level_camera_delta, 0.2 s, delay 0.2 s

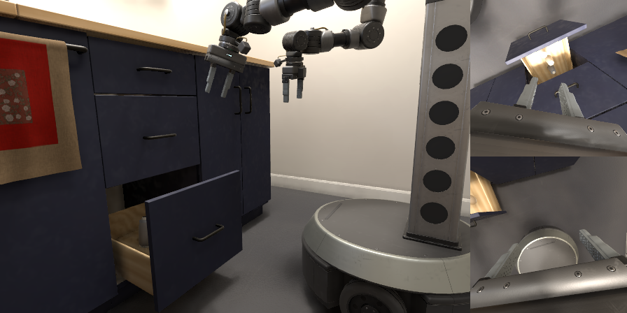R 234 -33 1127, 0 99 17, 60 -14 78, 110. L -55 -51 849, -34 94 6, -89 -30 -33, 40. Camera 521, -1 18 98, 100 3 0

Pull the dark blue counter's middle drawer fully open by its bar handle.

R505492552510502500500 L463509528493530517500
